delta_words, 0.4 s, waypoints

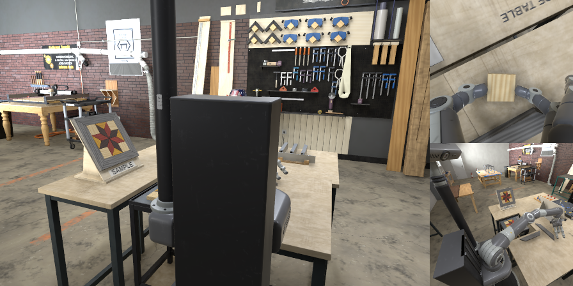R 278 521 1472, 23 96 13, 62 -5 -78, 52, tips 0 -39 161, 30 124 157, 0 36 163, -30 125 157. Base. Camera 543, 0 24 97, 100 -1 0

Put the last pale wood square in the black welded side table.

R down 3 near 1 tipaway 0 close 1t500502498i500500500m500500500r500500500
